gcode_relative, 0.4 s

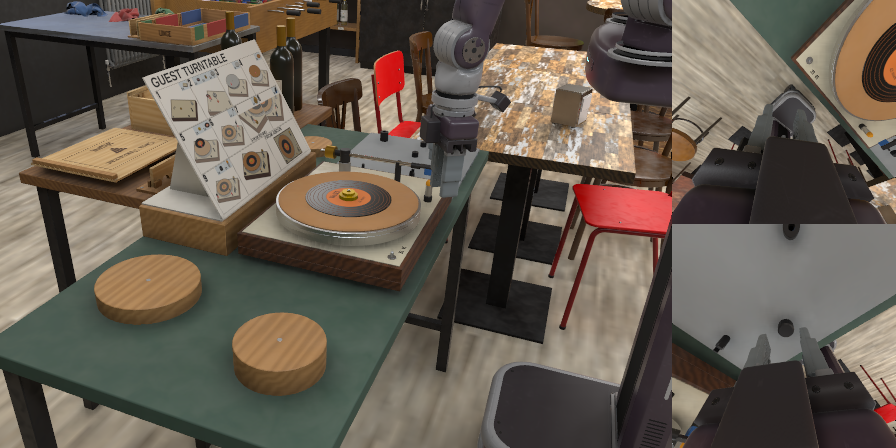R 453 -147 52, 0 0 -100, -50 -86 0, 44. L 340 422 212, 1 0 -100, 56 -83 1, 32. Base. Camera 182 1351 608, 31 -83 -46, -93 -36 2

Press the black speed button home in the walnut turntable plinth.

T1 G91 G1 X-0.3 Y-3.1 Z-2.0 A0.0 B0.0 C-0.2 S44.0
T2 G91 G1 X-0.1 Y0.3 Z-0.1
